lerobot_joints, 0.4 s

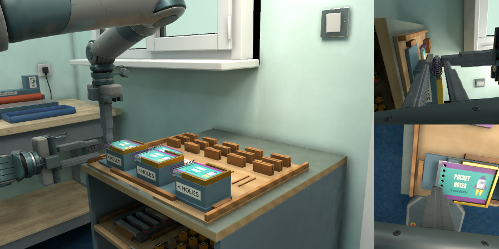R joints 99 6 -109 98 -83 71 -91, 535 64 95, -1 0 -100, 0 -100 0, 0. L joints -2 19 -59 128 -71 -64 162, 484 63 73, 100 -1 0, 0 7 100, 29. Torso joints 709. Base. Camera 40 -821 360, 67 71 -23, 72 -69 -3
{"right_j1.pos": 99.4, "right_j2.pos": 6.0, "right_j3.pos": -109.4, "right_j4.pos": 97.9, "right_j5.pos": -82.6, "right_j6.pos": 70.8, "right_j7.pos": -91.0, "right_grip.pos": 0, "left_j1.pos": -2.2, "left_j2.pos": 19.3, "left_j3.pos": -58.5, "left_j4.pos": 127.9, "left_j5.pos": -71.4, "left_j6.pos": -64.4, "left_j7.pos": 161.7, "left_grip.pos": 22, "t1.pos": 708.9, "forward.pos": 0.0, "left.pos": 0.0, "turn_left.pos": 0.0}

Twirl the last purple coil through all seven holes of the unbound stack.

{"right_j1.pos": 99.2, "right_j2.pos": 6.0, "right_j3.pos": -109.5, "right_j4.pos": 97.8, "right_j5.pos": -82.8, "right_j6.pos": 70.7, "right_j7.pos": -91.0, "right_grip.pos": 0, "left_j1.pos": -2.2, "left_j2.pos": 19.4, "left_j3.pos": -58.6, "left_j4.pos": 127.8, "left_j5.pos": -71.8, "left_j6.pos": -64.3, "left_j7.pos": 161.9, "left_grip.pos": 14, "t1.pos": 708.8, "forward.pos": 0.0, "left.pos": 0.1, "turn_left.pos": 0.0}
